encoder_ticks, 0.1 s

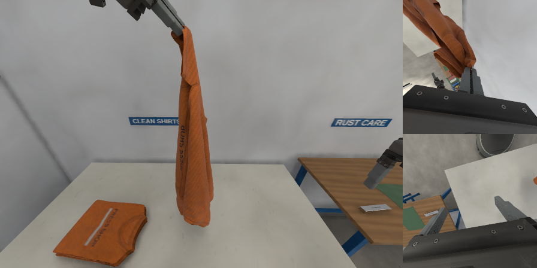R joints -13 134 15 110 -69 39 129, 408 -484 561, 0 0 -100, 0 100 0, 110. L joints 145 22 -87 73 -71 32 56, 541 70 904, 52 -58 -63, 73 -9 68, 3. Torso joints 933. Base. Head 2 30. Camera 141 3 854, 86 3 -50, 3 -100 0
1898,3578,2216,3305,1262,2487,3517,110,3702,2299,1053,2880,1239,2409,2682,3,933,0,0,2048,2071,2390

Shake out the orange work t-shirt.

1900,3579,2216,3305,1261,2489,3517,110,3714,2294,1030,2869,1235,2441,2758,3,932,0,0,2048,2071,2391
